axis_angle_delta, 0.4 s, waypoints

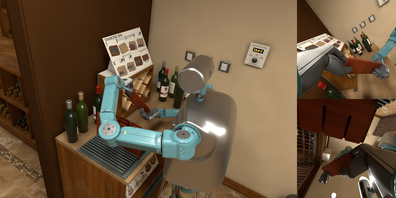R 386 -162 266, 42 36 83, -18 93 -31, 28, tips 15 25 124, 21 68 125, 4 68 126. L 450 -114 376, -12 -38 -92, -15 92 -36, 4, tips 15 -36 124, 20 -55 125, 5 -55 125. Base. Camera -20 944 1053, 27 -81 -52, -92 -37 10

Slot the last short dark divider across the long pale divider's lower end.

right position: 0.4 0.3 0.8; rotation: -0.43 0.90 0.05 0.1; gripper: 2.8; thumb: 0.1 0.0 -0.1; middle: 0.0 0.0 0.0
left position: 0.0 0.0 0.0; rotation: -0.49 0.87 -0.01 0.1; gripper: 0.0; thumb: 0.1 -1.7 -0.6; index: 0.0 1.1 -0.4; middle: 0.0 0.6 -0.3
base: 0.0 0.0 0.0
